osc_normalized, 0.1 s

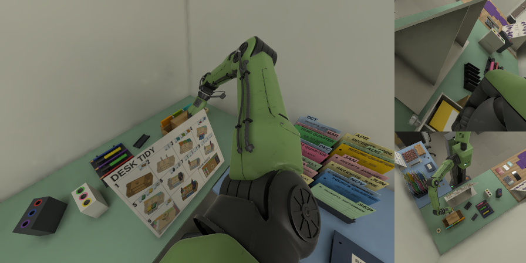R 466 -464 119, 15 -5 -99, -1 100 -5, 0, tips 22 45 81, 17 49 125, 6 44 75, -10 40 68. Base. Head -49 46. Camera 103 -61 602, 46 -52 -72, -75 -66 0

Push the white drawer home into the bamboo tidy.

[-0.053, -0.016, -0.006, 0.062, -0.069, 0.038, 1.00, 0.000, 0.000, 0.000, 0.000, 0.000, 0.000, 0.000, 0.000, 0.000, 0.000, 0.000, 0.000, 0.000, 0.000, 0.000, 0.000, 0.000]
